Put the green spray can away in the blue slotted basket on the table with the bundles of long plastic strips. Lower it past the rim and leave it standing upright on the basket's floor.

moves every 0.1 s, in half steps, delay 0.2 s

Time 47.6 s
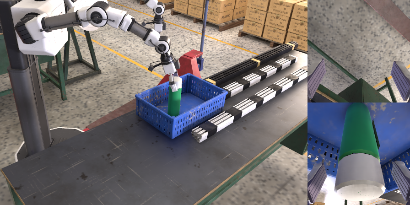C531 R533679587534594495517500599096e441597601 L514683731500600500507500600096e446586736

R455412508
R453430509
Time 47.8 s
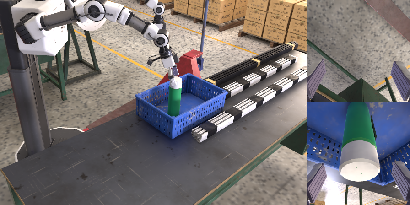C531 R530669587534594495517499599096e437589601 L514683732500600500507500600096e446586736

R460452508
R473472507
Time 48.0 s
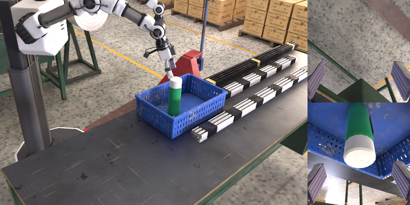C531 R525661588535594495517500599096e433581601 L513682732500600500507500600096e446586736

R486488503
hold
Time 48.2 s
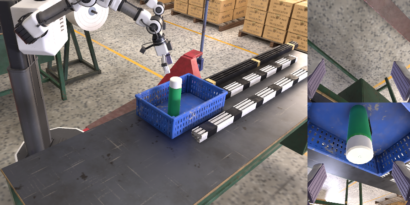C531 R522658589535594495517499599096e430577601 L513682732500600500507500600096e446586736

hold
hold
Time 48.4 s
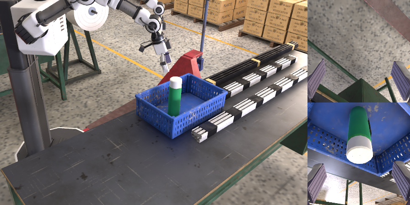C531 R522658589534594495517500599096e430576601 L514683732500600500507500600096e446586736

hold
hold
